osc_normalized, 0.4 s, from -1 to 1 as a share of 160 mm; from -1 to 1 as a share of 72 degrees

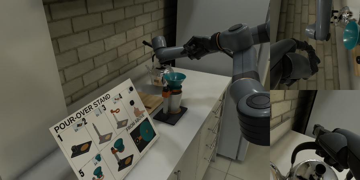R 661 -491 1013, 24 -32 -92, -42 -89 20, 0, tips 57 99 77, 25 51 76, 6 49 67, -14 47 63. L 504 -66 1176, 77 8 -63, -28 93 -23, 0, tips 35 -77 94, 30 -110 120, 6 -40 65, -13 -37 59. Base. Camera 491 783 1466, 23 -86 -45, -97 -23 -5

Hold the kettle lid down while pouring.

[-0.130, 0.111, 0.166, -0.004, 0.010, 0.183, 1.00, 0.000, 0.000, 0.000, 0.000, -0.009, -0.019, 0.000, -0.002, -0.007, 0.000, -0.002, -0.019, 0.001, -0.003, 0.001, 0.000, 0.000, 0.000, 1.00, 0.000, 0.000, 0.000, 0.000, 0.000, 0.000, 0.000, 0.000, 0.000, 0.000, 0.000, 0.000, 0.000, 0.000, 0.000]
